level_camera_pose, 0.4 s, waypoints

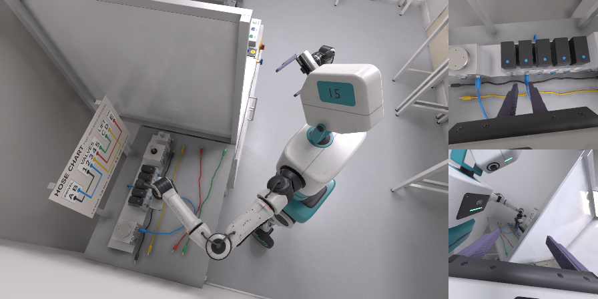R 299 890 793, -77 7 -64, -61 -39 69, 128. L -307 1165 318, -32 94 6, 14 -1 99, 28. Base. Camera 1243, 1 89 45, 100 -1 0
R575722448423507436439461569128 L423791330468594506514499599028 B500500500

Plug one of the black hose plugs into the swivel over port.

L427785311470595497467492594028
